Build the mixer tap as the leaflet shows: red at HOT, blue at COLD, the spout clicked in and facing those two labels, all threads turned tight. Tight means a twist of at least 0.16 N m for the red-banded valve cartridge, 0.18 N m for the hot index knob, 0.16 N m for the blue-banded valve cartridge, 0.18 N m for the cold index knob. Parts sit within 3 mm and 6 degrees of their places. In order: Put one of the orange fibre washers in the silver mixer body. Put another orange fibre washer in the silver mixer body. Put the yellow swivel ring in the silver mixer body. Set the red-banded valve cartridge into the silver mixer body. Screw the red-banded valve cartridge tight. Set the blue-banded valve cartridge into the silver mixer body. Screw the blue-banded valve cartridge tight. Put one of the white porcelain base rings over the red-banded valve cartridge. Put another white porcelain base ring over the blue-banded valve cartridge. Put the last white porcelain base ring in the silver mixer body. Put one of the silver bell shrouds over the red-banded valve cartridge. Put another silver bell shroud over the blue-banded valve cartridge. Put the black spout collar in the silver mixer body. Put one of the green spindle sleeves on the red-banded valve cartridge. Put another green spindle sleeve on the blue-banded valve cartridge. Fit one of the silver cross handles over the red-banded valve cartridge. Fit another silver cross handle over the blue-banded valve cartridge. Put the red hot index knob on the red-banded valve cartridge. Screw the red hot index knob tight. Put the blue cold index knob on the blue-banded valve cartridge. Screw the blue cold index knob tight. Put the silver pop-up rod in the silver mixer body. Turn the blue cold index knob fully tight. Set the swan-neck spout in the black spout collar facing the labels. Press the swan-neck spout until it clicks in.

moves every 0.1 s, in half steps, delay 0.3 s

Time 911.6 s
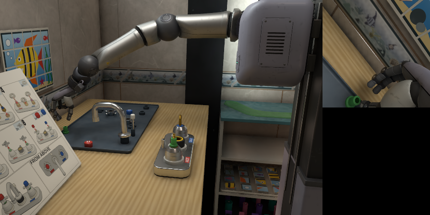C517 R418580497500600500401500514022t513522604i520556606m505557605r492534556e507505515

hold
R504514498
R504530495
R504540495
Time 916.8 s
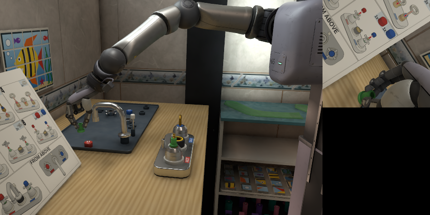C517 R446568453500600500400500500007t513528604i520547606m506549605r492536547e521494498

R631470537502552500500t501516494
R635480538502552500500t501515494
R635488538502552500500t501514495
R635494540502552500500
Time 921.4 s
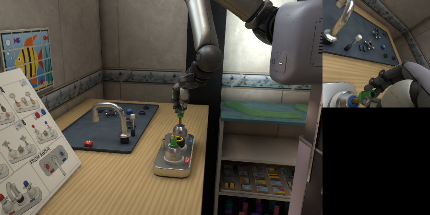C517 R517566473497600505447494585005t513530604i521546605m505549605r492536547e531466498

R502520498
R500514498
hold
hold
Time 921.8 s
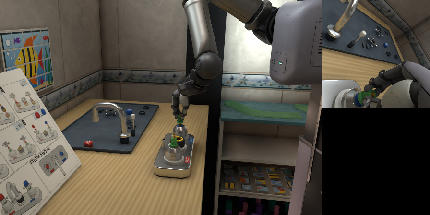C517 R517571473498600505447494585005t512530604i521546605m505549605r492536547e529470496

R502502498
hold
hold
hold
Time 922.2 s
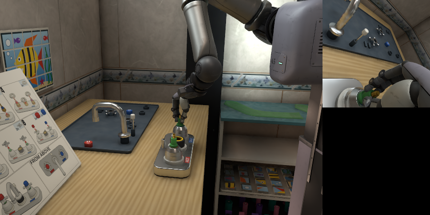C517 R517573473497600505447494585005t512530604i521546605m505549605r492536547e528471496

R500486498
R500472498
R500458498
R502452498t503514495
R502450498
R502454498
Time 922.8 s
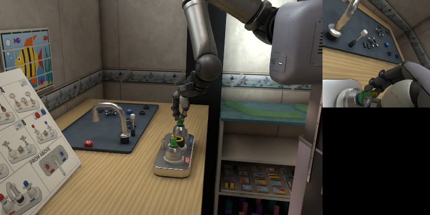C517 R517571473498600505447494585005t512530604i521546605m505549605r492536547e529470496

R500466498
hold
R502492500t501509497i498495498m500494498r500501500
hold
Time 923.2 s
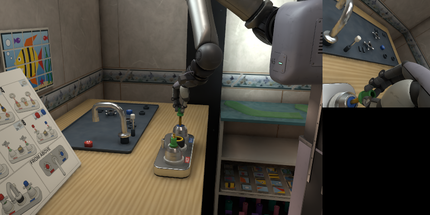C517 R517563473497600505447494585005t513530604i521546605m505549605r492536547e531465499

hold
Rt501510497
R500502498
R500506498
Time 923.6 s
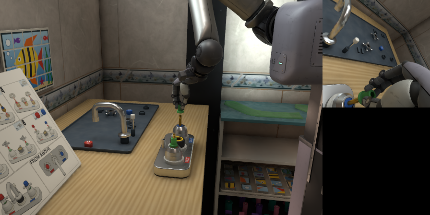C517 R517562473498600505447494585006t513529604i521546605m505549605r492537547e532464500

R502510498
R502510500
R502508498
R498506498
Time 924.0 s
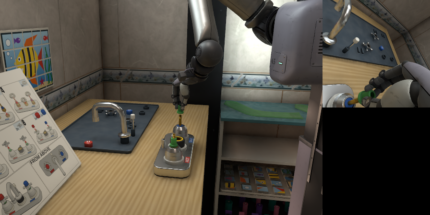C517 R517562473497600505447494585006t513529604i521546605m505548605r492537547e532464500

R497504496
R501504496
hold
R508500497
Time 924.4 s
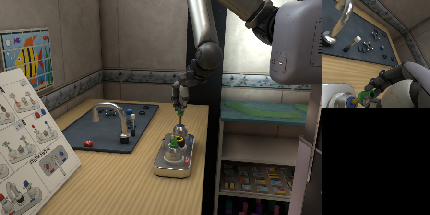C517 R516564473497600505447494585006t513529604i521546605m505548605r492537547e532465499

R508500501t501511496i498494498m500494497
R507500503t501513496i498493498m500493497
R505502503t501515494i498492497m500493496
R503502506m500492496
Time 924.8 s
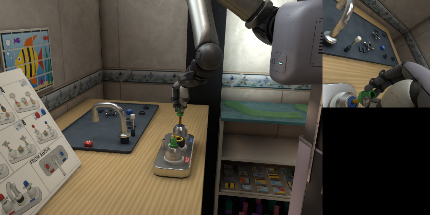C517 R517564473497600505447494585006t513529604i521546605m505549605r492537547e531465499

R501502504502500498500
R499502504
R496502503
R494500499500500500500t501510497i498495498m499494497
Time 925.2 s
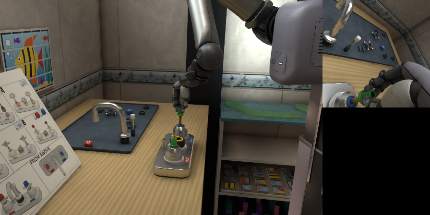C517 R517564473497600505447494585006t513529604i521546605m505548605r492537547e532465499

R495498495
R499498492
R501500494m500495498
R504502497
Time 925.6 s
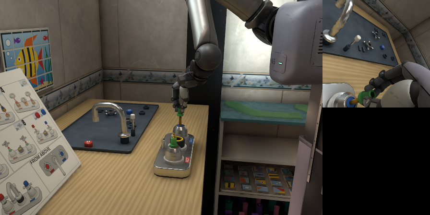C517 R516565474498600506447494584006t513529604i520546605m505548605r492537547e531466499

R504502499
R504502499
hold
hold
